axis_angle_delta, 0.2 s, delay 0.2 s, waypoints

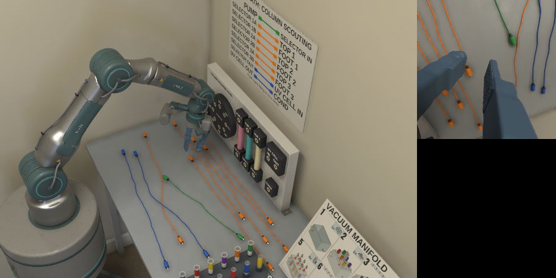R 565 -44 131, -22 5 -97, -74 64 20, 30. Base. Camera -201 -1169 1451, 44 58 -69, 79 -61 0

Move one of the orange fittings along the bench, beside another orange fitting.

position: 2.4 1.3 -4.5; rotation: 0.30 0.18 0.93 17.4
base: 0.0 0.1 0.0
